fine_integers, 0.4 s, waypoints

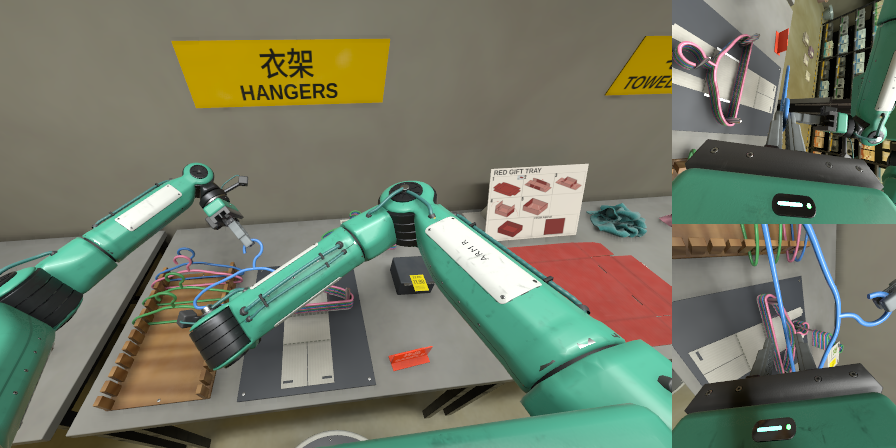R 445 147 208, 64 -1 -77, 77 0 64, 30. L 588 175 281, -60 -58 -55, -67 -1 74, 6. Base. Camera 140 -7 743, 73 -8 -68, -11 -99 0
44496,14691,20760,18168,18147,6512,2991,58843,17467,28117,17301,-12959,-1925,557,0,0,0

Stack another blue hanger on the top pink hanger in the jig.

44486,14668,20754,18168,18150,6511,2991,58910,16262,27625,17170,-12709,-2177,0,-17,17,-2
